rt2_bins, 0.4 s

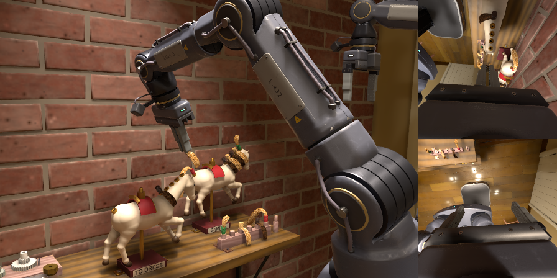R 331 -218 424, 0 0 -100, 0 -100 0, 110. L 553 207 291, 1 -41 -91, 100 0 1, 6. Base. Camera -218 725 423, 79 -61 -12, -61 -79 2

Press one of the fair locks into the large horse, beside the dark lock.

0 128 128 128 128 128 128 0 132 183 105 102 130 127 255 128 128 128
